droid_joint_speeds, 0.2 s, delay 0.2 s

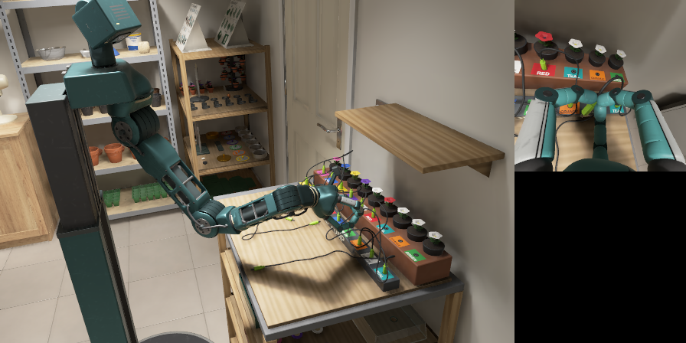R joints 39 32 89 61 -78 63, 648 -284 172, 84 -26 -48, -36 -93 -11, 2, tips 0 -14 136, 3 2 136, -9 5 135. Torso joints 654. Base. Camera 115 -1185 808, 23 87 -43, 96 -28 -5

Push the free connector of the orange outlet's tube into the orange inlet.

[-0.25, 0.42, -1.24, 0.36, 1.05, -1.27, 1.00, 0.000, 0.000, 0.000, 0.000, 0.000, 0.000, 0.000, 0.000, 0.000, 0.000, 0.000, 0.000, 0.00]
